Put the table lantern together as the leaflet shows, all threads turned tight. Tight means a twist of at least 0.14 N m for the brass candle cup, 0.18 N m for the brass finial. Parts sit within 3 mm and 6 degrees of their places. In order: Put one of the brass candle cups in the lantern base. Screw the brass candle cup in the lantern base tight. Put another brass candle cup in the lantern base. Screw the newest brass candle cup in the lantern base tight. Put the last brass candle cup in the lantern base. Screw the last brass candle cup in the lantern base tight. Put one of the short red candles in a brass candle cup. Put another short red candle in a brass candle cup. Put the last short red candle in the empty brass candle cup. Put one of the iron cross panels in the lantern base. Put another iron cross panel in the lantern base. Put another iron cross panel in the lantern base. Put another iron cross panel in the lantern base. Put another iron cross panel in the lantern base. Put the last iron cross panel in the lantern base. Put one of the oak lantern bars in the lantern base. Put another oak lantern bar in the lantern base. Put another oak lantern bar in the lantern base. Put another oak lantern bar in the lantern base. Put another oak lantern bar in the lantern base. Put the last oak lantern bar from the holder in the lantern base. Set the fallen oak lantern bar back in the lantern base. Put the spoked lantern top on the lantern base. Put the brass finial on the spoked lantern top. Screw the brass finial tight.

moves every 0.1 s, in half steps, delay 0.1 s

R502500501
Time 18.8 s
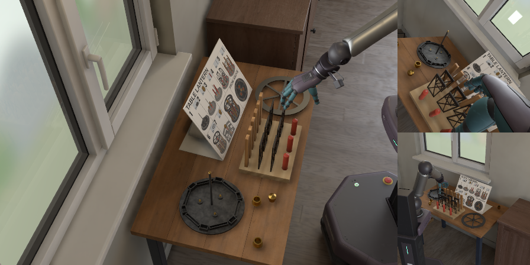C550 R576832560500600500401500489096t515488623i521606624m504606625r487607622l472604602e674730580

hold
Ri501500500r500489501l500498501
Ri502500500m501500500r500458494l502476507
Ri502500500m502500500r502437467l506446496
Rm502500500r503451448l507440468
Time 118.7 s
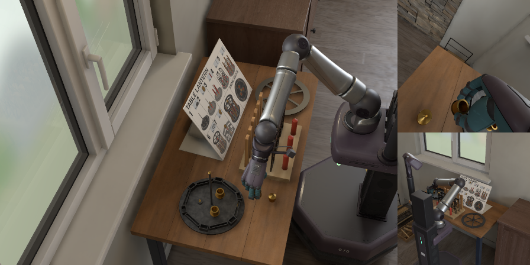C550 R535885502500600500460500408023t515526624i524563626m506564625r490540559l479540554e575805606

R502494501
Rr500501499l500501499
hold
hold
Rr499501499 B499504500
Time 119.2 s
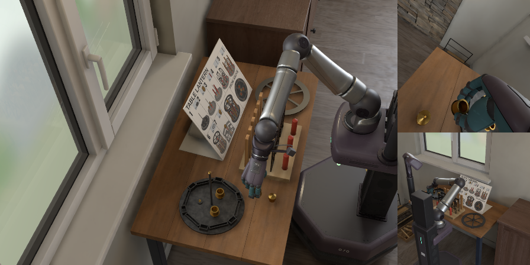C550 R535883502500600500460500408023t515526624i524563626m506564625r490541557l478541552e576805606

B499512500
B499522500
B498530501
B497537501
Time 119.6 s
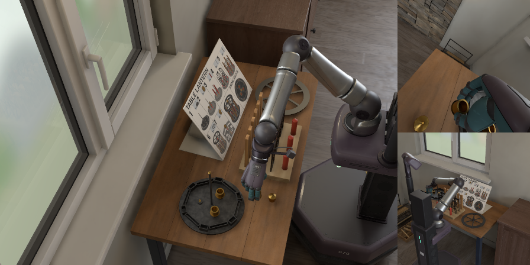C550 R534883498500600500460500408023t515526624i524563626m506564625r490542556l478542551e575805602

B497544500
B497551500
B497557501
B496562501
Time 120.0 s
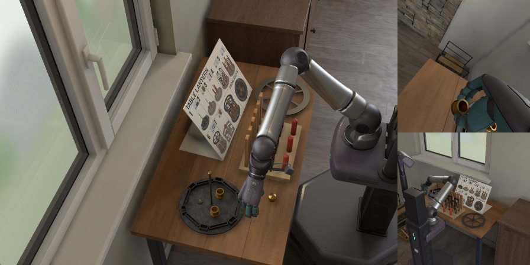C550 R530883479500600500460500408023t515526624i524563626m506564625r490542556l478542551e571805584

B496566501
B495569501
B495570501
B495571500
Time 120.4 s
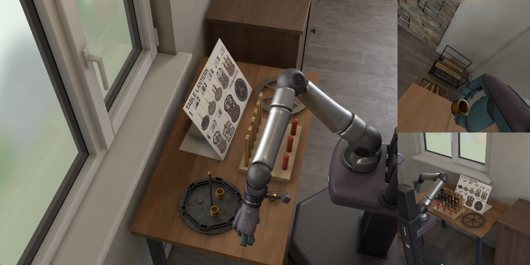C550 R524883451500600500461500408023t515526624i524563626m506564625r490542556l478542551e565805556

B496571501
B496569501
B496567501
B496564500
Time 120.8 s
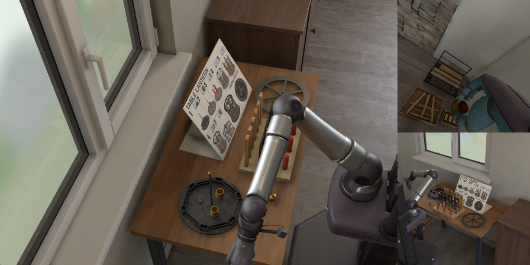C550 R518883421500600501461501408023t515526624i524563626m506564625r490542556l478542551e558805526

B496559501
B496554501
B497547501
B497541500
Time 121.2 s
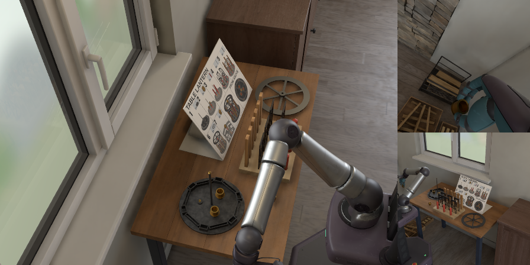C550 R513883396500600501461500408023t515526624i524563626m506564625r490542556l478542551e553805501

B498533500
B498525500
B499516500
R504498501497500501500 B500508500
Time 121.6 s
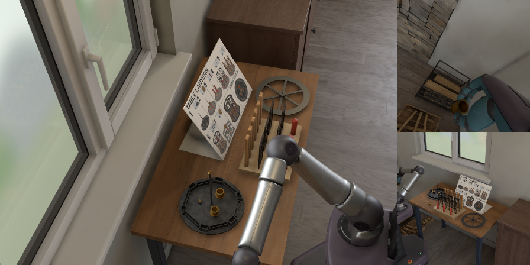C550 R510883381500600501461501408023t515526624i524563626m506564625r490542556l478542551e550805486

hold
hold
R502498501500500500500
hold
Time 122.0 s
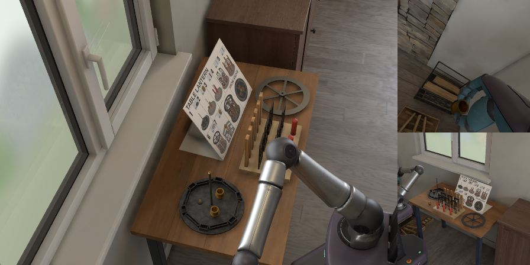C550 R510883379500600500461499408023t515526624i524563626m506564625r490542556l478542551e550805484

hold
hold
R498498510
R491498522500498500500
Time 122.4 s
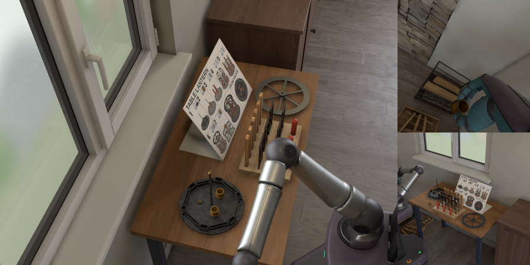C550 R510883379500600500461500408023t515526624i524563626m506564625r490542556l478542551e550805484

R475498555500494500500
R460498588500488500500
R443496622500484500500
R438498641500482500500e513580606
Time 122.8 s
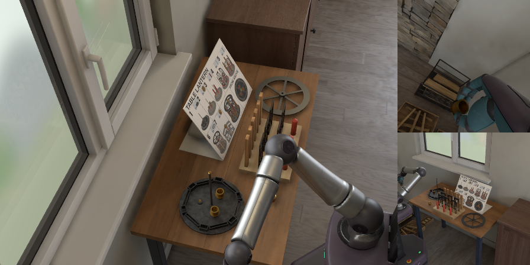C550 R505883389500600500465500406023t515526624i524563626m506564625r490542556l478542551e550809491

R435498653500482500500e519584601
R438498656500482500500e524580590
R442498658500482500500
R449498658500480500500
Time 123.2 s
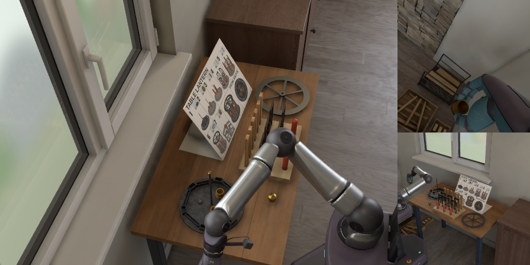C550 R493883416500600500476500403023t515526624i524563626m506564625r490542556l478542551e553823509

R456498661500480500500
R462498661500480500500t503514497i498491497r500501500l500500499e527548547
R471498662502480501500e526542540
R476498664502480501500e522536532
